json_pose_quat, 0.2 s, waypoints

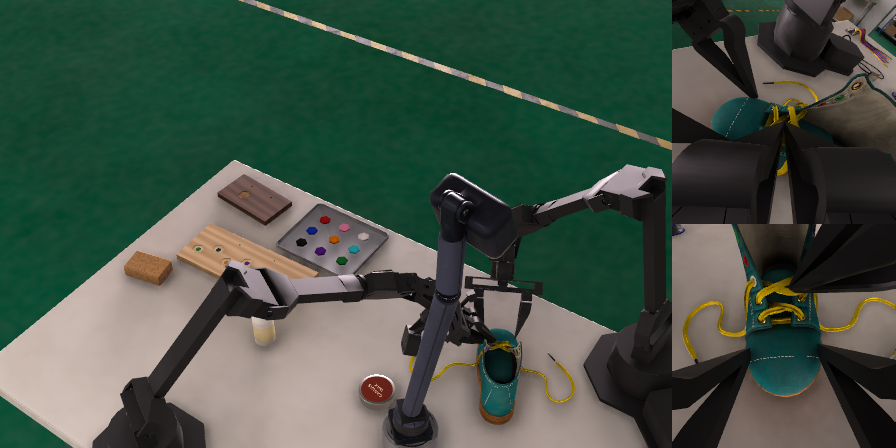R 181 -221 47, -70 23 -68, 32 95 -1, 58. L 140 -184 78, -28 -74 -61, -95 10 31, 0. Camera -901 239 1413, 72 -10 -68, -17 -99 -3
{"right": {"position": [0.181, -0.221, 0.047], "rotation": [0.396, -0.149, -0.904, -0.061], "gripper": 0.058}, "left": {"position": [0.140, -0.184, 0.078], "rotation": [0.407, 0.647, -0.621, 0.174], "gripper": 0.000}}

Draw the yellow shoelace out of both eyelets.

{"right": {"gripper": 0.056}, "left": {"position": [0.143, -0.174, 0.089], "rotation": [0.408, 0.647, -0.621, 0.174]}}
